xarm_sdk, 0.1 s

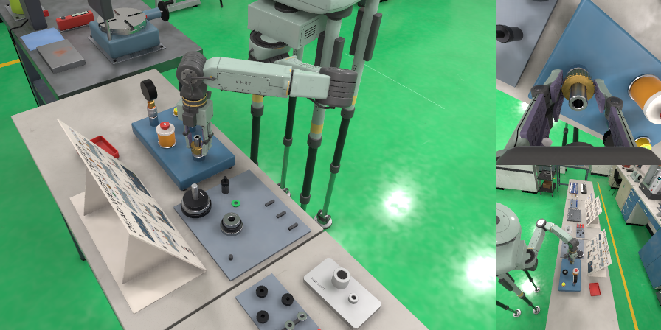R 584 35 95, 0 0 -100, 37 -93 0, 41. Base. Camera 1191 740 908, -55 -46 -70, -66 75 2
arm.set_servo_cartesian([583.8, 34.9, 94.9, 179.9, -0.1, 21.7])
arm.set_gripper_position(289)
base.move(0.0, 0.0, 0.0)

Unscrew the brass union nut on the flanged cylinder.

arm.set_servo_cartesian([583.8, 35.0, 94.8, 180.1, 0.4, 49.7])
arm.set_gripper_position(235)
base.move(-0.2, -0.1, 0.0)
